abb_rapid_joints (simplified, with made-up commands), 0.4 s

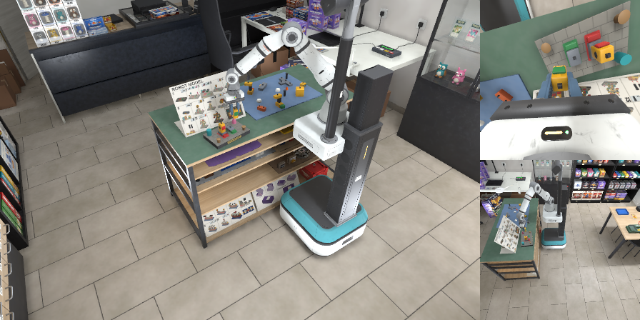R joints -53 35 98 0 48 -120, 395 444 134, 0 -1 -100, 12 99 0, 27. Torso joints 500. Base. Camera -994 1189 1120, 66 -36 -65, -51 -86 -4
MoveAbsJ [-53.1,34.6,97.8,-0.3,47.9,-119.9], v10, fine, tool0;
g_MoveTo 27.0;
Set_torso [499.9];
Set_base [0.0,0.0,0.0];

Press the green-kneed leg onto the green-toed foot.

MoveAbsJ [-56.2,40.4,92.3,0.2,47.6,-132.2], v150, fine, tool0;
g_MoveTo 0.0;
Set_base [0.2,0.0,0.0];
